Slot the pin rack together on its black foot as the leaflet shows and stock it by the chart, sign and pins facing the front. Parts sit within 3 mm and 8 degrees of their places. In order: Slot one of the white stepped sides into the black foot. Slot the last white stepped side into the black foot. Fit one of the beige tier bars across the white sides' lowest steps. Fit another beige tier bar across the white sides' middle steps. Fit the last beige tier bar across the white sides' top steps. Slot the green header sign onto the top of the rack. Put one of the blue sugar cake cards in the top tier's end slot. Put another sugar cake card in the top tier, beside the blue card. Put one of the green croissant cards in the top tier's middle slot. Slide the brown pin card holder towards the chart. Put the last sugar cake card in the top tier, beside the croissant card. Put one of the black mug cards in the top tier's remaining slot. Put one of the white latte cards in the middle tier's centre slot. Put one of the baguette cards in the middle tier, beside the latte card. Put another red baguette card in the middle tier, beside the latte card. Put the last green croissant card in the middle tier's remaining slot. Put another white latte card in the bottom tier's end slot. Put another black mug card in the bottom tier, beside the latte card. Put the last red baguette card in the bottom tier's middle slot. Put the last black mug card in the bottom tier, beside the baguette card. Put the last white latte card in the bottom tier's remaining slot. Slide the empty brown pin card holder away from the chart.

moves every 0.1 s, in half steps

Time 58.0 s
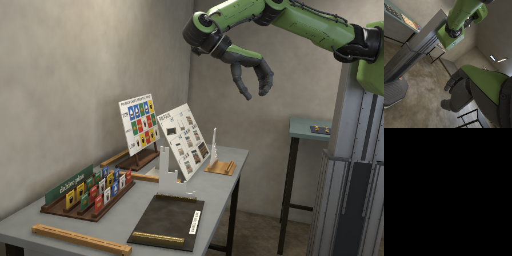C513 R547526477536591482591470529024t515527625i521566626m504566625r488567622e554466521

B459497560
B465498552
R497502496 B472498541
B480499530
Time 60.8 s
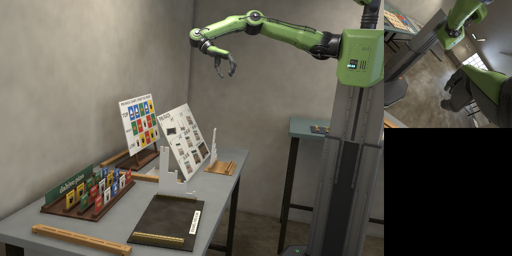C513 R542526636521591466593470478024t515527625i521566626m504566625r488567622e572466670

hold
hold
hold
hold
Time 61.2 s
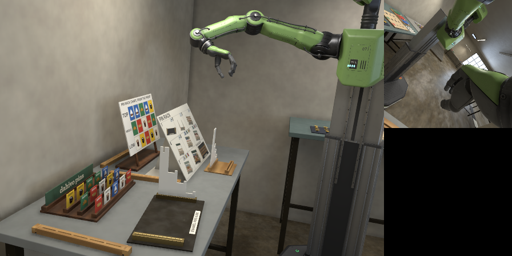C513 R542526636521591465593470478024t515527625i521566626m504566625r488567622e572466670

B500500500
R502506500e500506500
R502514502e500514500
R500522500e500524500
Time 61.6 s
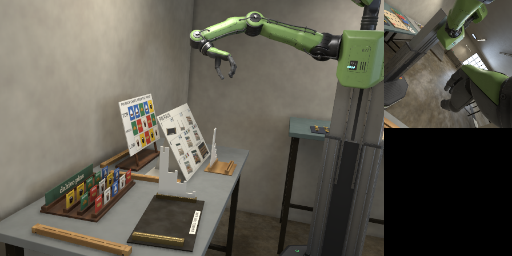C513 R542528636521591465593470478024t515527625i521566626m504566625r488567622e572468670

R498530498e500532500
R500538498e500540500
R500544500e500542500
R500552500e500544500
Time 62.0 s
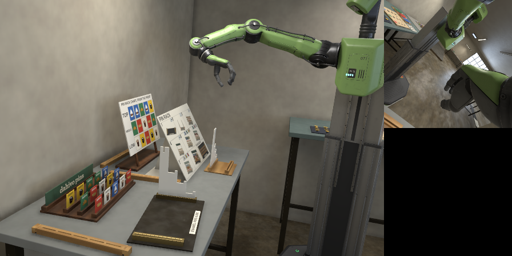C513 R542537636521591465593470478024t515527625i521566626m504566625r488567622e572476670

R500552500e500546500
R500548500e500546500
R500546498e500544500
R500544498e500544500
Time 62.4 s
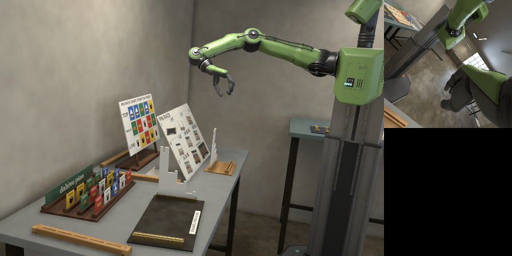C513 R542548636521591465593470478024t515527625i521566626m504566625r488567622e572486670

R500546500e500544500
R500546500e500544500
R500544500e500544500
R500544498e500544500
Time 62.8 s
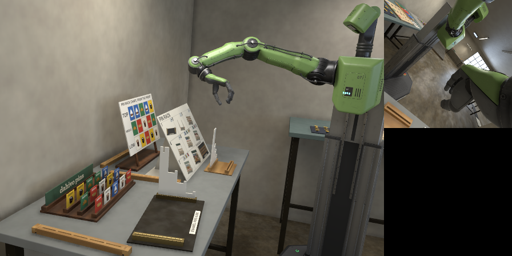C513 R542558636521591465593470478024t515527625i521566626m504566625r488567622e572496670

R500544498e500544500
R500546500e500544500
R500542500e500542500
R500542500e500542500
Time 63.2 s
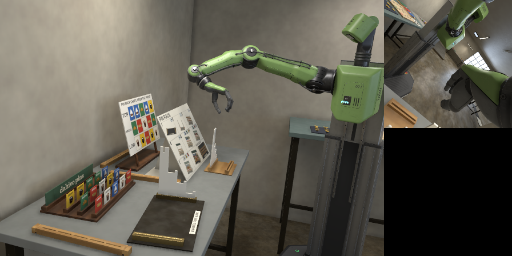C513 R542568636521591465593470478024t515527625i521566626m504566625r488567622e572506670

R500542498e500542500
R500544500e500544500
R500546500e500544500
R500544500e500544500
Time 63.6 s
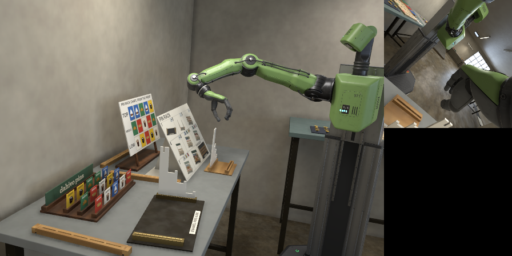C513 R542578636521591465593470478024t515527625i521566626m504566625r488567622e572516670

R500544498e500544500
R500544498e500544500
R500544500e500544500
R500544500e500544500
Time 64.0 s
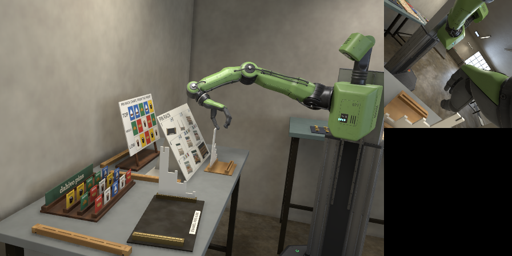C513 R542588636521591465593470478024t515527625i521566626m504566625r488567622e572526670

R500546500e500544500
R500544500e500544500
R500536500e500542500
R500528498e500536500
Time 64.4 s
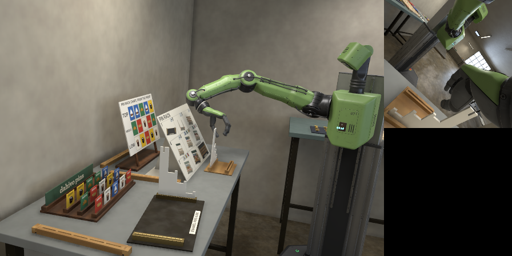C513 R542596636521591465593470478024t515527625i521566626m504566625r488567622e572535670

R500520498e500526500
R500512500
hold
hold
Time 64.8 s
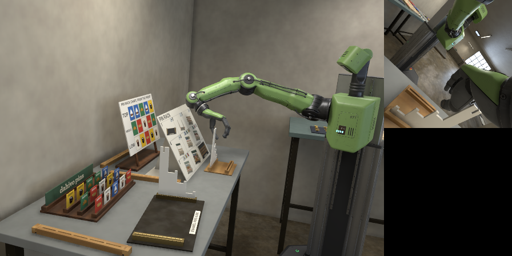C513 R542598636521591465593470478024t515527625i521566626m504566625r488567622e572539670

hold
R486512502499500508500
R472522502498502516500
R471536496498502518500
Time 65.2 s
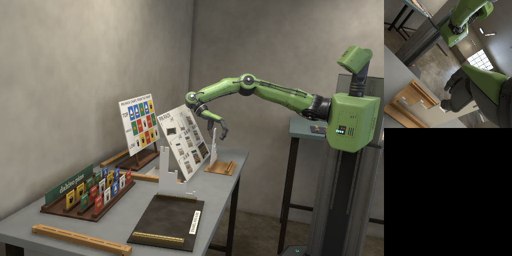C513 R538602636514592464595477477024t515527625i521566626m504566625r488567622e572540669

R477548491499502520500
R484558484498502518500
R493560481500502516500
R500550482502502512500
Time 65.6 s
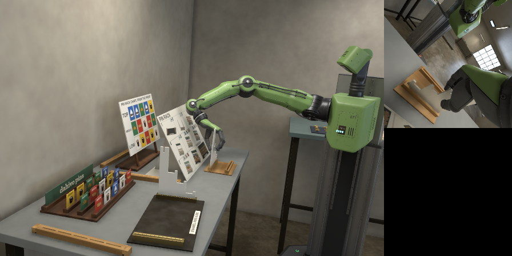C513 R535614633502593464596488476024t515527625i521566626m504566625r488567622e571542667

R500538488501500508500
R501520494
hold
R500500498
hold
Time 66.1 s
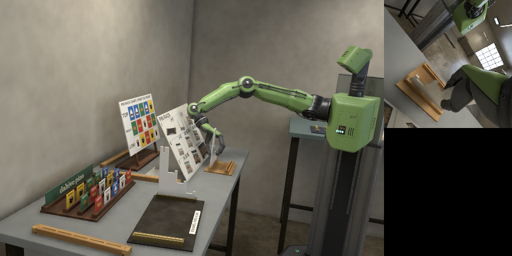C513 R535618632500593464597491476024t515527625i521566626m504566625r488567622e571542667

Rt500508500i500493500m500493500r500494500
Rt500514499i500492500m500491501r500491500
Ri500492500m500491500
Ri500494499
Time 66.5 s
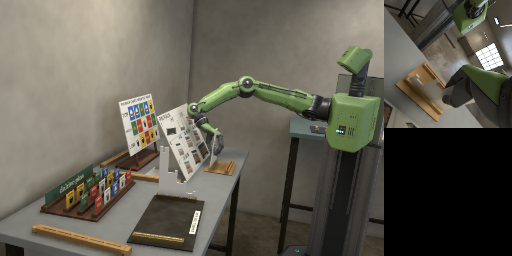C513 R535618632500593464597491476003t515539624i521558626m504557626r488558622e571542667

Rt500504499
Rt500505499
Rt500507499i499497500
Rt500508499i499496500m499498499
Rt500509497i499494499m499497498
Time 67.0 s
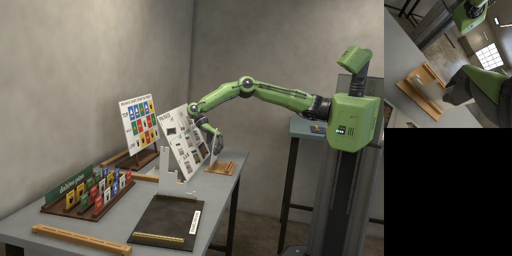C513 R535618632500593464597491476001t515540625i521556626m504556626r488558622e571542667

Rt501510496i500493498
Rt501510495m500496498
Ri501497498m501496498
hold
R500498500
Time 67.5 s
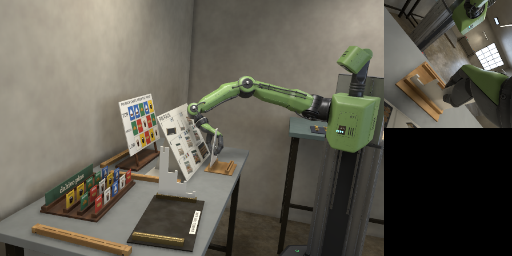C513 R535618632500593464597491476000t515541623i522556626m504556625r488558622e571542667

R500488500
R500476500499500496500
R500468500499500496500
R500464500499500496500
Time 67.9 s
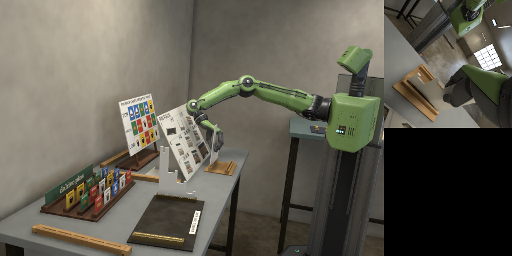C513 R535613632502593464596489476000t516541623i522556626m504556625r488558622e571541667

R498440498499500494500
R498418498497498494500
R502418500497498494500
R504434501499498494500
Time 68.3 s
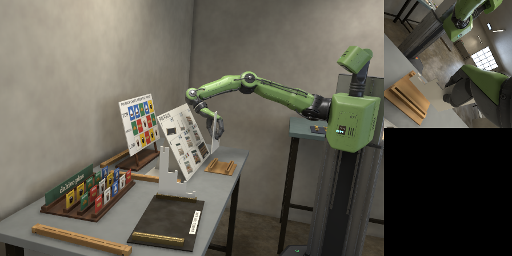C513 R535597632506593463596484477000t516541623i522556626m504556625r488558622e572537667

R502462502
hold
hold
hold
B503500502
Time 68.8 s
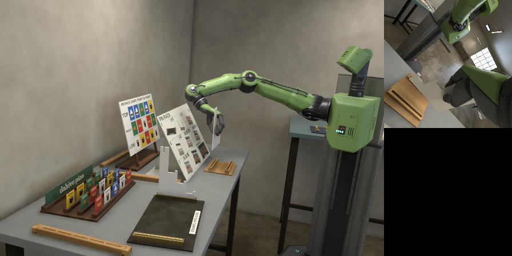C513 R535594632507593463596483478000t516541623i522556626m504556625r488558622e573536667

B510500506
B520500512
B531501519
B542501525
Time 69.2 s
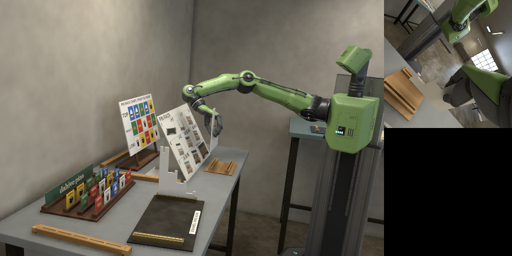C513 R531594620509592463597483481000t516541623i522556626m504556625r488558622e567536656

R499500494 B550501528
B557501532
B562502537
R500500496 B565502540
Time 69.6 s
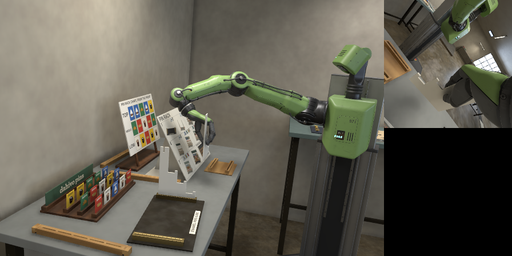C513 R520594584512592464598483491000t516541623i522556626m504556625r488558622e553535623

B566502540
B566502539
B564502538
B560502536
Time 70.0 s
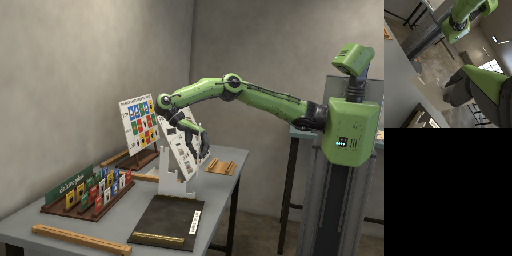C513 R512594539517593466599483502000t516541623i522556626m504556625r488558622e540535582

B554502532
B547501527
B538501521
B528501517
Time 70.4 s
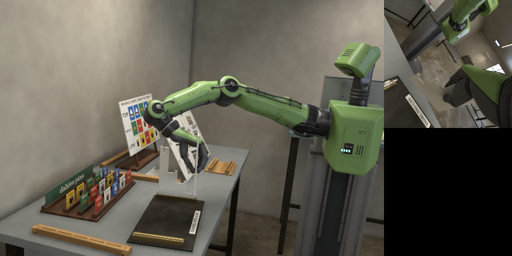C513 R509594506519593468598483511000t516541623i522556626m504556625r488558622e534535552

R501498506 B517501510
hold
R501496506
hold
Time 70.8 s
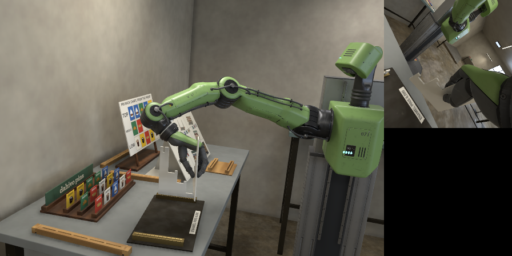C513 R509594500520593468598483513000t516541623i522556626m504556625r488558622e533536545

hold
hold
hold
hold
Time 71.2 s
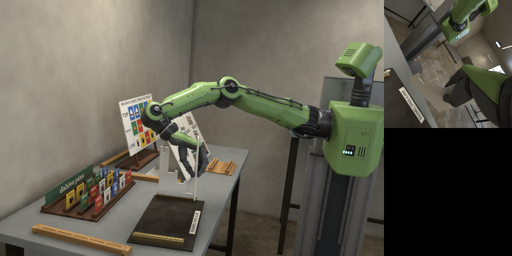C513 R509594500520593468598483513000t516541623i522556626m504556625r488558622e533536546

hold
hold
B500500500 E502496
E510478
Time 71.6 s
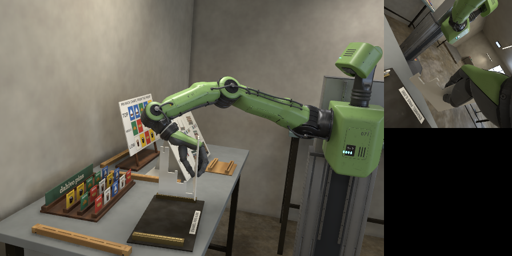C513 R509594500520593468598483513000t516541623i522556626m504556625r488558622e533536546

E524449
E537422
E544409
E539418
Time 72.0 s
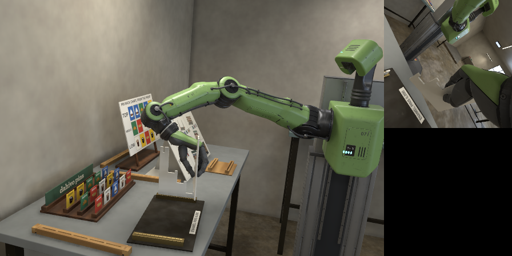C513 R509594500520593468598483513000t516541623i522556626m504556625r488558622e533536546

E526446
hold
hold
hold
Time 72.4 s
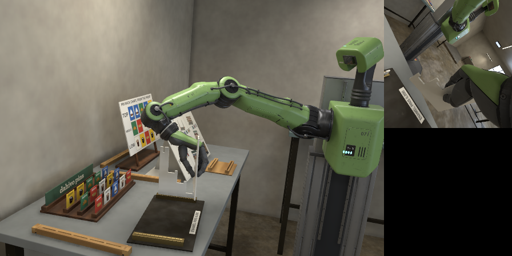C513 R509594500520593468598483513000t516541623i522556626m504556625r488558622e533536546

hold
hold
hold
R495504496501510503500
R488508488502522505500
